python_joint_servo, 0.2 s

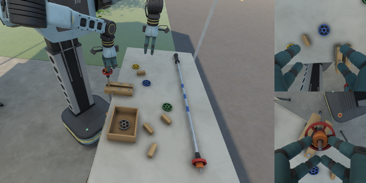R joints 106 8 -112 109 -80 67 119, 338 38 928, 0 1 -100, -93 38 0, 24, tips 19 -20 131, 19 20 131, -19 7 126, -19 -7 126. L joints 122 58 -121 112 -76 81 -10, 443 250 1009, 0 0 -100, 52 -85 0, 67, tips 19 41 131, 19 -42 131, -19 -41 131, -19 41 131. Torso joints 707. Base. Camera 881 -393 1399, -45 57 -69, 75 66 6
right.servo_j([1.858, 0.138, -1.947, 1.909, -1.404, 1.163, 2.071])
right.gripper.move(0.024)
right.move_thumb(0.019, -0.020, 0.131)
right.move_index(0.019, 0.020, 0.131)
right.move_middle(-0.019, 0.007, 0.126)
right.move_ring(-0.019, -0.007, 0.126)
left.servo_j([2.130, 1.010, -2.114, 1.951, -1.325, 1.414, -0.176])
left.gripper.move(0.067)
left.move_thumb(0.019, 0.041, 0.131)
left.move_index(0.019, -0.042, 0.131)
left.move_middle(-0.019, -0.041, 0.131)
left.move_ring(-0.019, 0.041, 0.131)
torso.move(0.707)
base.move(0.000, 0.000, 0.000)

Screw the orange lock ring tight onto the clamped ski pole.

right.servo_j([1.839, 0.137, -1.925, 1.924, -1.423, 1.187, 1.685])
right.gripper.move(0.035)
right.move_thumb(0.019, -0.027, 0.131)
right.move_index(0.019, 0.026, 0.131)
right.move_middle(-0.019, 0.019, 0.129)
right.move_ring(-0.019, -0.019, 0.129)
left.servo_j([2.130, 1.010, -2.114, 1.950, -1.325, 1.414, -0.177])
